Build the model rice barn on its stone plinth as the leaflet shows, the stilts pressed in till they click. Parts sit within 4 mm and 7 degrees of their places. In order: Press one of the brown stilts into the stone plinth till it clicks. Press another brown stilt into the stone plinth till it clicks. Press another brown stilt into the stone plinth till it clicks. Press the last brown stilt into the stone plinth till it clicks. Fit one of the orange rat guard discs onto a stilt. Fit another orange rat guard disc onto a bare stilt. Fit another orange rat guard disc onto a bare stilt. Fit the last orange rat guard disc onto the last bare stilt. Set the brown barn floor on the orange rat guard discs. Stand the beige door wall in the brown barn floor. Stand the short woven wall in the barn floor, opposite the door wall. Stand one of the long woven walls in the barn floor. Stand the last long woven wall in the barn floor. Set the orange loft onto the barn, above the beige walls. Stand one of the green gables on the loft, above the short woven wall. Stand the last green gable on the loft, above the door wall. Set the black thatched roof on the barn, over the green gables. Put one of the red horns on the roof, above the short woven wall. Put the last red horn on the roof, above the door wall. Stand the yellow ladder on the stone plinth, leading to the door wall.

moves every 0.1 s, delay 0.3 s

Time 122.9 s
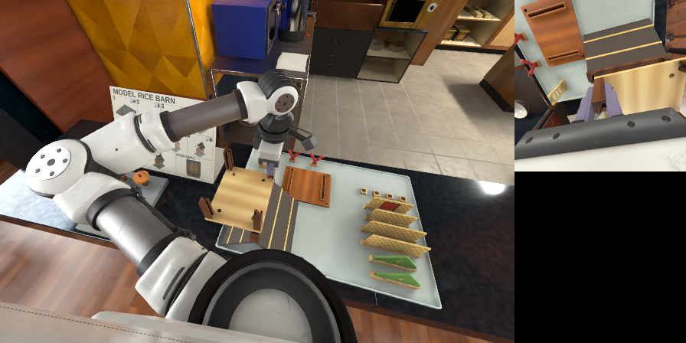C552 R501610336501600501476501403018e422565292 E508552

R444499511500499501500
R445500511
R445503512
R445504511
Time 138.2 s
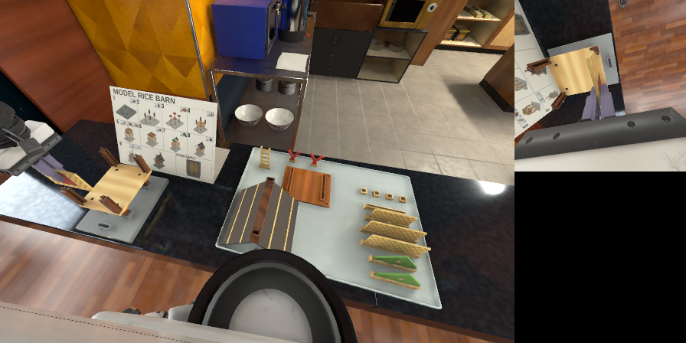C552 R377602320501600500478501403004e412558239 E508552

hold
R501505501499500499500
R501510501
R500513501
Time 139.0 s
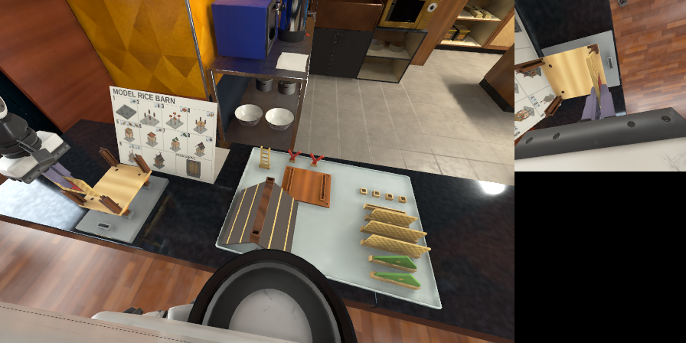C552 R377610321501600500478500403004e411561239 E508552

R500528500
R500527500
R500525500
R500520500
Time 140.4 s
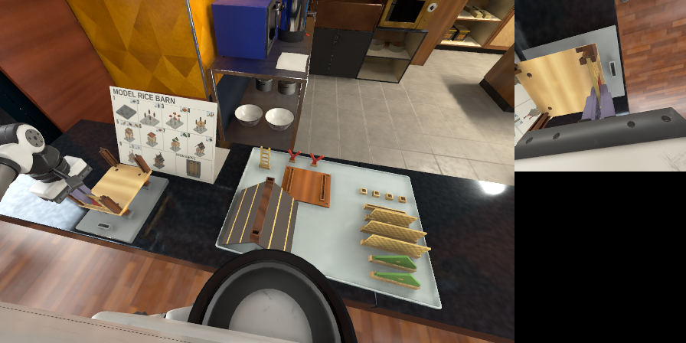C552 R376629321501600500478500402004e410570238 E508552

hold
R500494500
R500483500
R500474500
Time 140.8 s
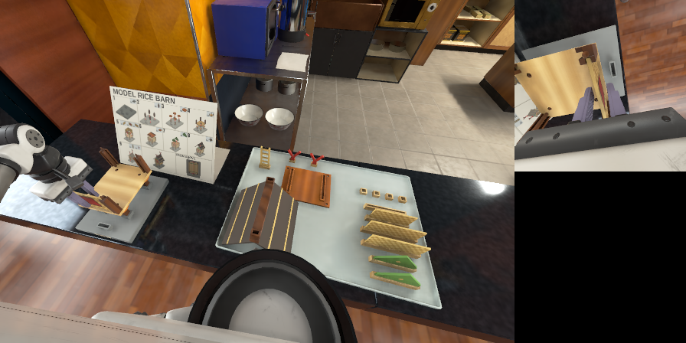C552 R376629321501600500478500402024e410570238 E508552

R501469500
R505468500
R513471501
R525479501
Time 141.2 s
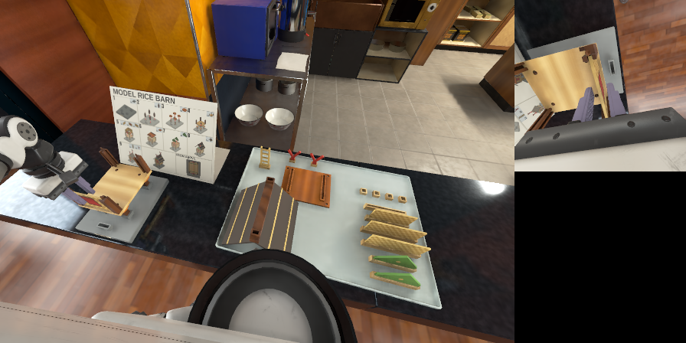C552 R376621321501600500478500402024e411565238 E508552

R538489502
R548496502
R553499502
R554501501
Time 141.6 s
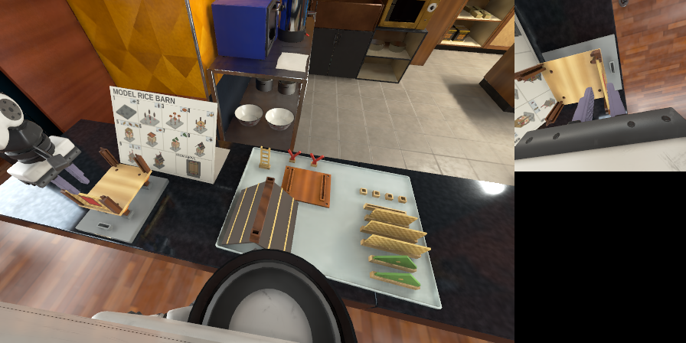C552 R384611321501600500478500402024e412560236 E508552

R555503502
R555505502
R555506502
R555505501
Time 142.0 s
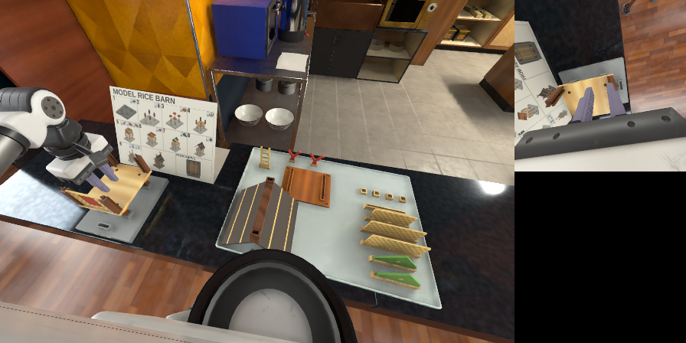C552 R407610322500600500478500402024e412558233 E508552

R555505501
R555505501501501499500
R555505501
R554505501
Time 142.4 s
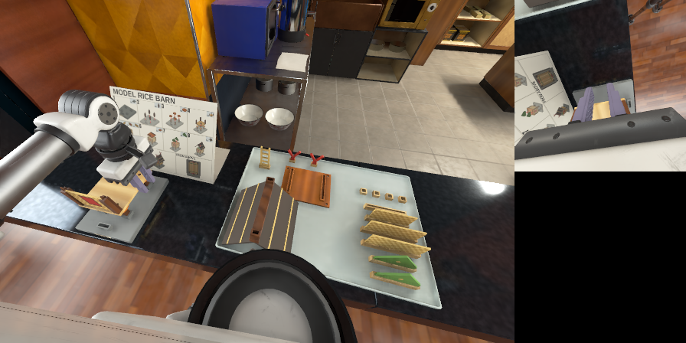C552 R430613322500600499478500402024e412557235 E508552

R554505500500500500500
R555505500
R555505500
R555506500
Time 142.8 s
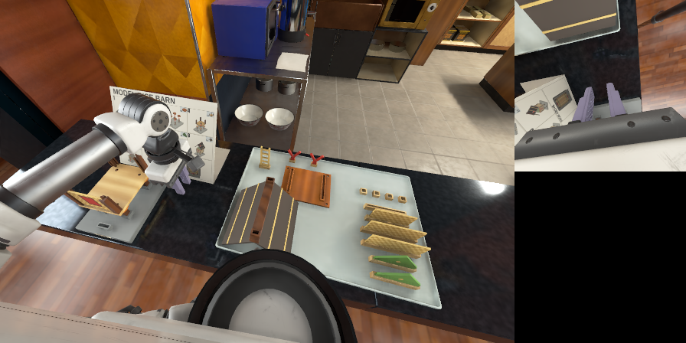C552 R454615323500600500477500403024e412555244 E508552

R555506500
R555505500500501499500
R555505499
R555505499
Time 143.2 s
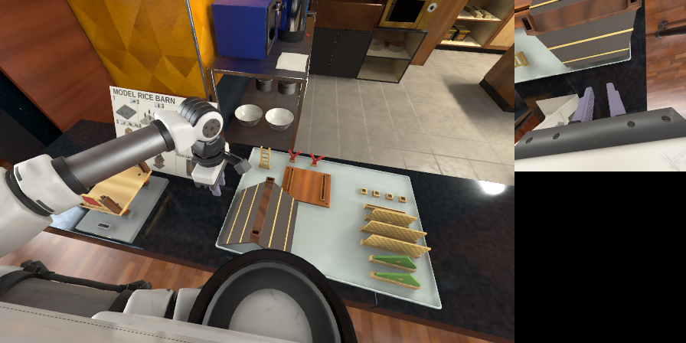C552 R477617323500600500477500403024e414552262 E508552

R555505499
R555505499
R555505498
R555506498
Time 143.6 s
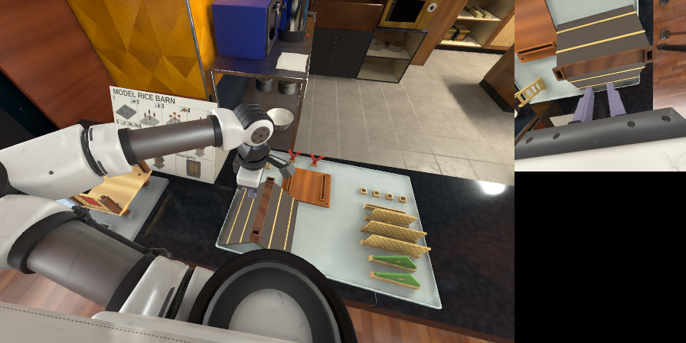C552 R501619322500600500476500403024e423548285 E508552

R554506498e542512552
R554506498e544516549
R554508498
R554510497
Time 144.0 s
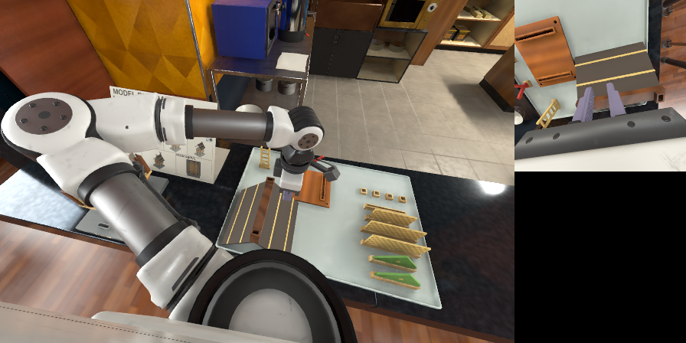C552 R524622322500600500476500403024e439548308 E508552

R554511497500501500500
R554511497
R554512497
R553512497
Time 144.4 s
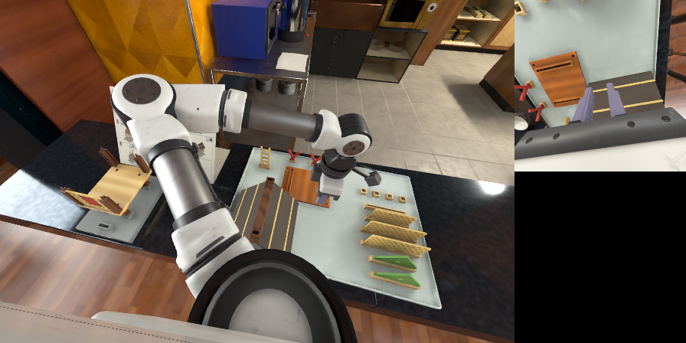C552 R547626321500600500476500403024e462551325 E508552

R553512497
R553512497
R553513497
R552512497501501499500
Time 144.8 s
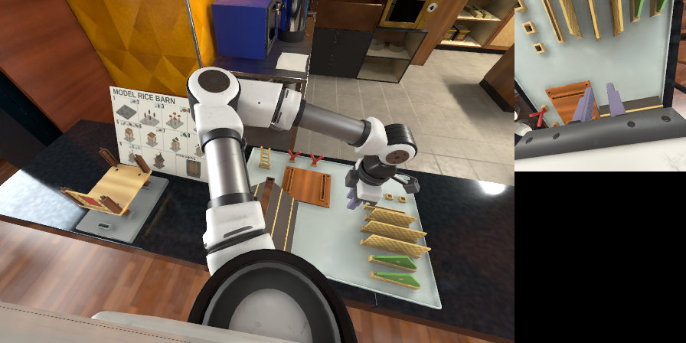C552 R570631320499600499476499403024e486555334 E508552

R549512497
R542510497
R531508498
R519505499
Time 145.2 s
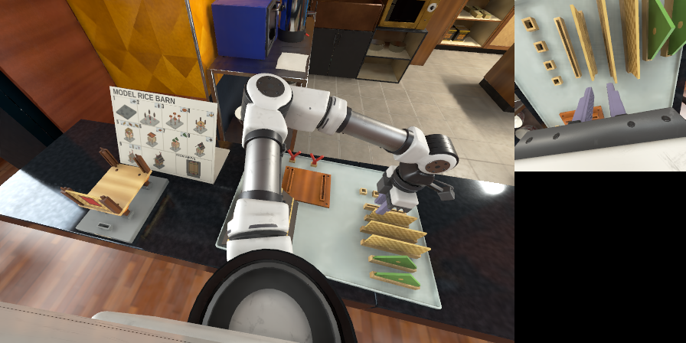C552 R593636319499600500475500403024e509560335 E508552

hold
hold
hold
hold
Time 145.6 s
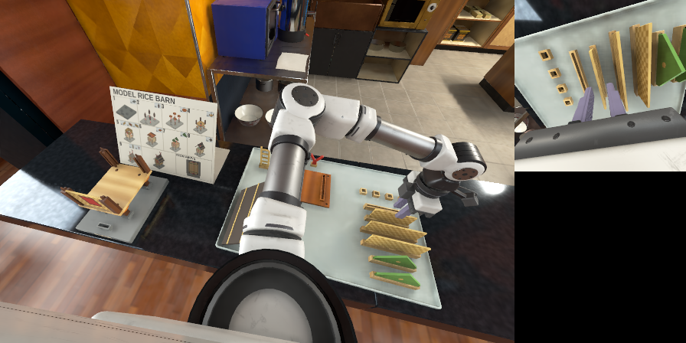C552 R604639318500600500475500403024e518562334 E508552

R500508501
R500517501
R500522500499500500500
R500521500
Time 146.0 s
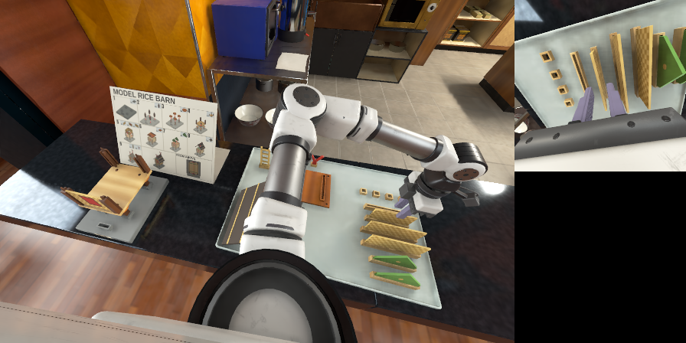C552 R604640318500600500475500403024e518563335 E508552

R500517500
R499513500
R500507500
hold
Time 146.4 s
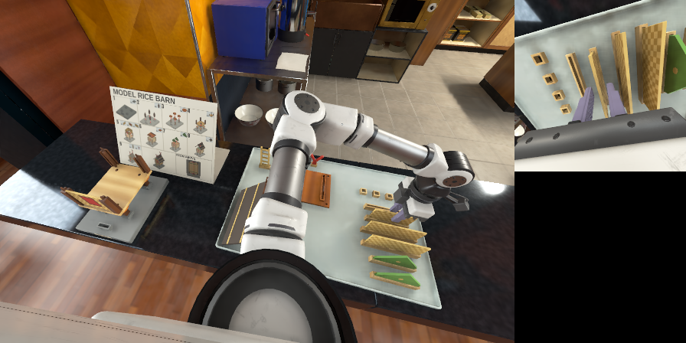C552 R604648318500600499475499403024e519567335 E508552

hold
R500500499500500500476
hold
R500500500
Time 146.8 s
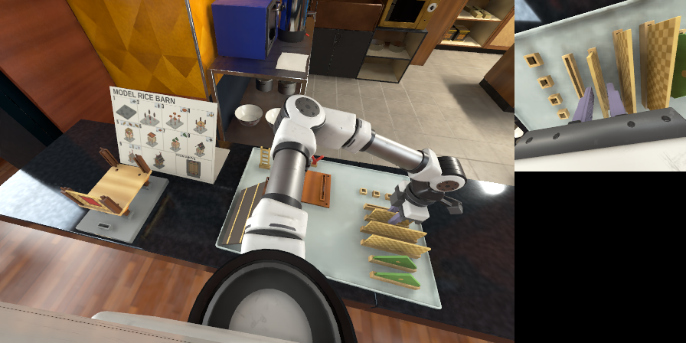C552 R604651318500600499475499403024e519569335 E508552

hold
hold
hold
hold
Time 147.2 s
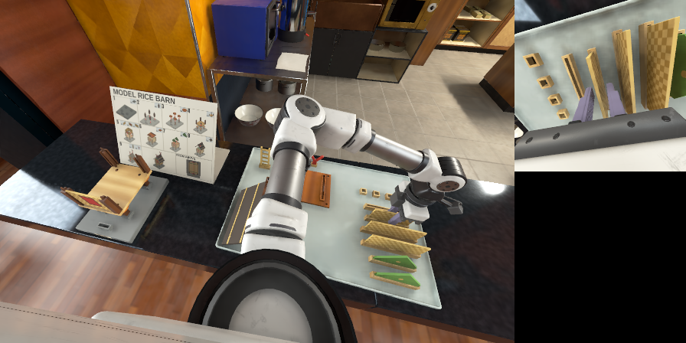C552 R604651318500600499475499403009e519568335 E508552

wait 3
R500491500
R499482500
R494472501
R487466503
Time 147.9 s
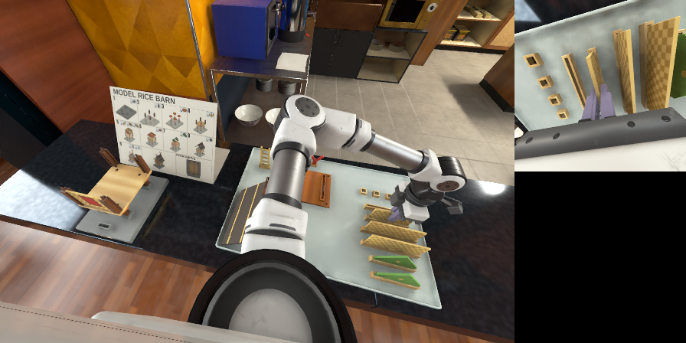C552 R604651318500600499475499403004e519568335 E508552

R474466506
R462469507
R455471509
R452473510
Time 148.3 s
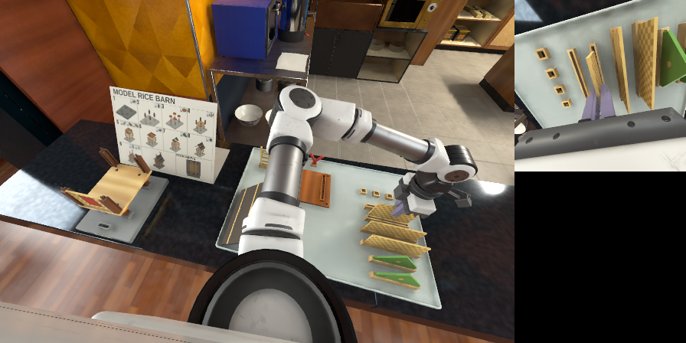C552 R600638319500600499475500403004e511560335 E508552

R451474510500499501500
R450475510
R450475509
R450476510e447494484
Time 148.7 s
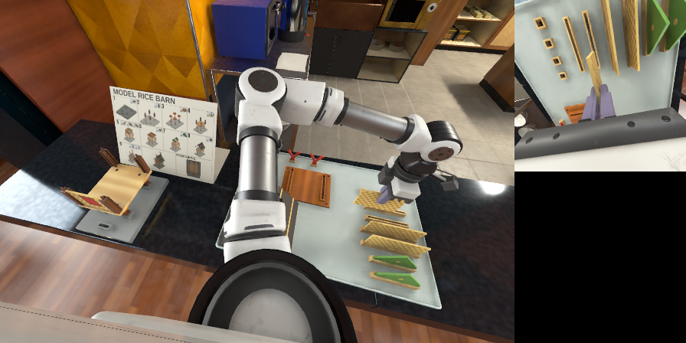C552 R581626323501600500475500403004e490552333 E508552

R449478511e446495480
R448481510e447495476
R447484510e449497473
R446488511
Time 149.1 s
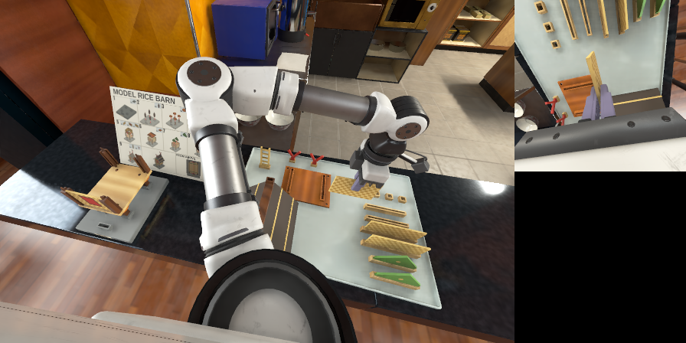C552 R559615327500600500476500403004e467548326 E508552

R445492512499499500500
R445494511
R445494511
R444495511
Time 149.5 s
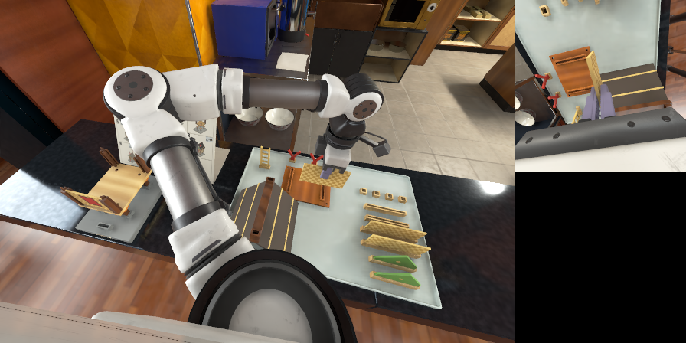C552 R536609331500600500476500403004e445548313 E508552

R444496511
R444496511
R445495511
R445495511
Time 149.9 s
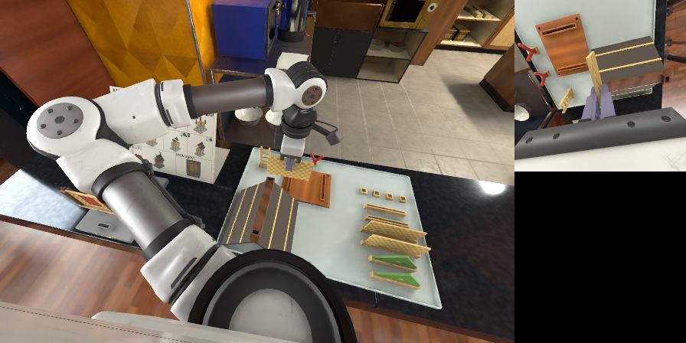C552 R513607336501600499476500403004e428552297 E508552

R445495511
R444495511500499501500
R444495511
R445496510
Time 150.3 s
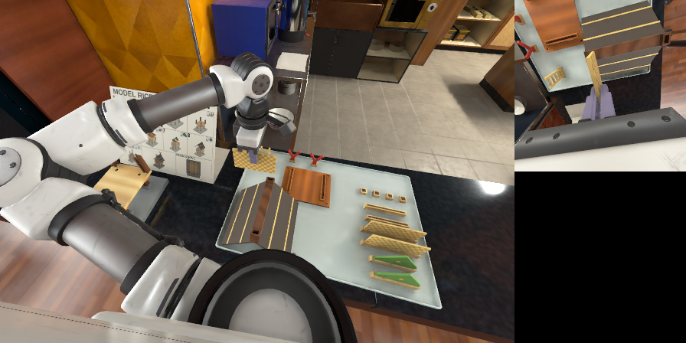C552 R489605340501600499476500403004e419556282 E508552

R445496511
R444496511
R445495511e498489483
R445495510e499487484
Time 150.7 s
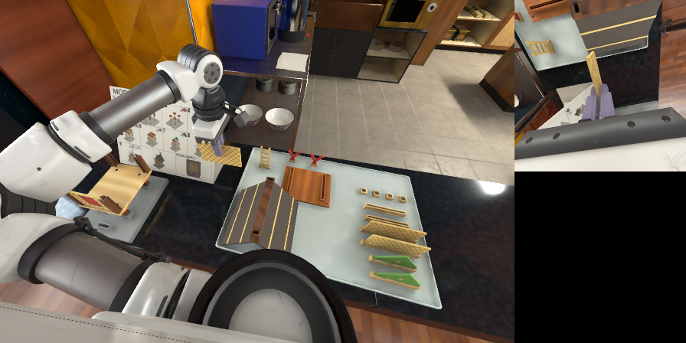C552 R465602345501600499477500403004e414559271 E508552

R445494510e499494490
R445495511
R444496511
R444496511
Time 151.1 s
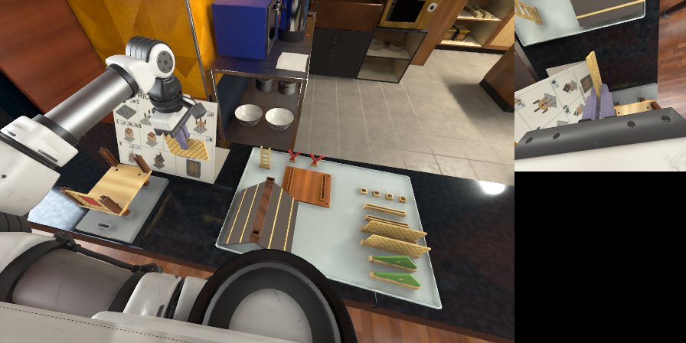C552 R441600349501600499477500403004e414556265 E508552

R445497511500499501500
R445498511
R446498511
R447499511
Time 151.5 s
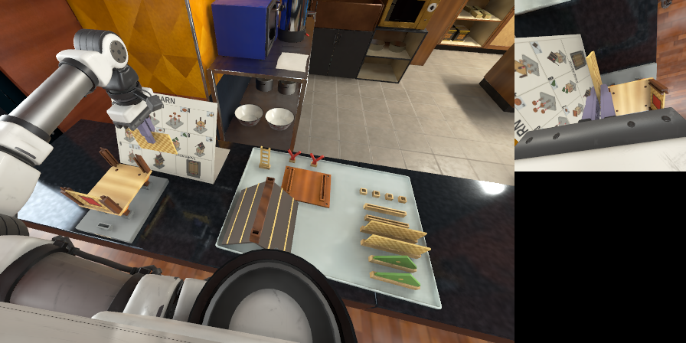C552 R417599354501600499477500403004e414557266 E508552

R454503510
R463508508
R477514505
R489517503
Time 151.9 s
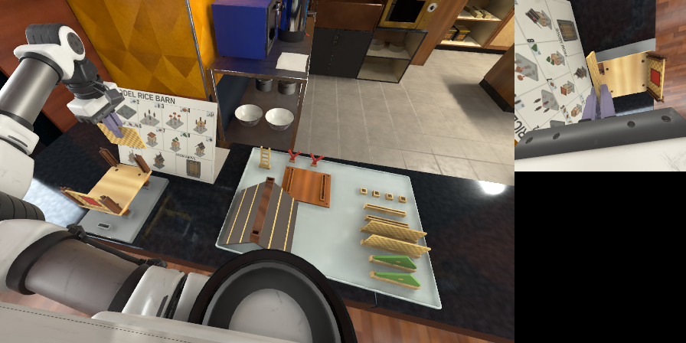C552 R394598358501600499478500402004e416557274 E508552

R496512502
hold
hold
R501500500
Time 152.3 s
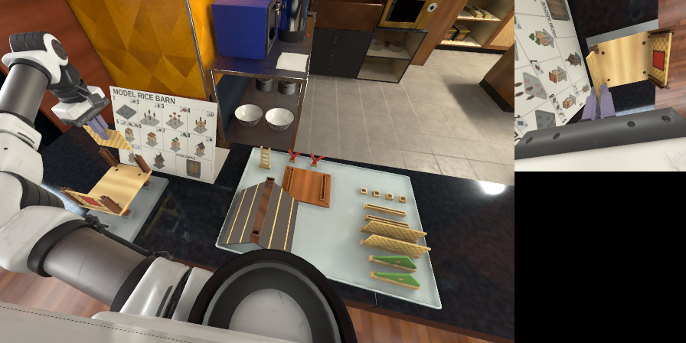C552 R385604360501600500478500403004e416560277 E508552

R500501500
R500506500500500499500
R500510501501500499500
R500513501
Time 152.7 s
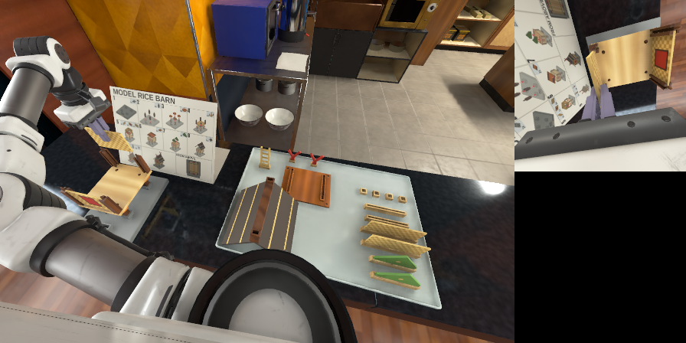C552 R385604360501600500478500403004e416560277 E508552

R500513500
R500516499
R500520500
R500526500
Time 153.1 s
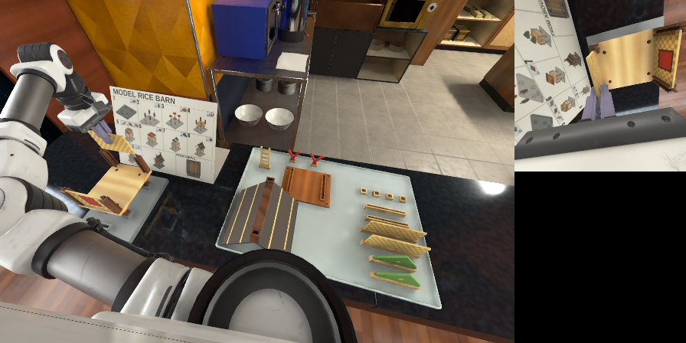C552 R385609360501600501478501403004e415563276 E508552

R500528500
R500528500
R500526500
R500520500
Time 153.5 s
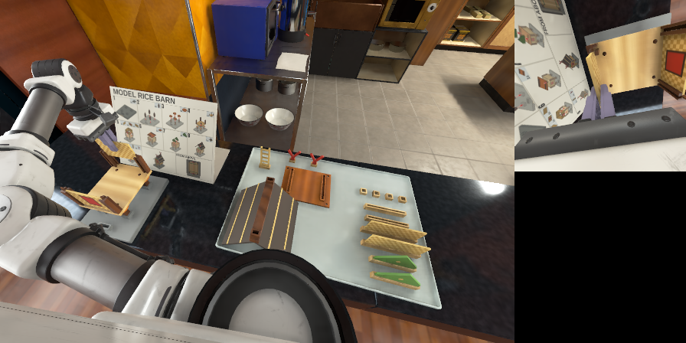C552 R385618360501600501478501402004e414568275 E508552

R500514500
hold
R500502500
hold
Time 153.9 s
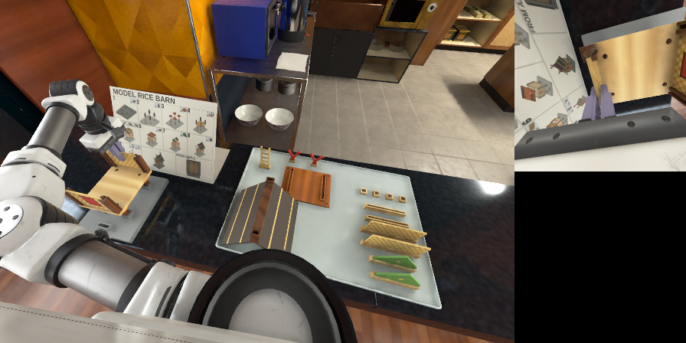C552 R385628360502600501478501402004e414573275 E508552

hold
hold
hold
R499501500500500500520
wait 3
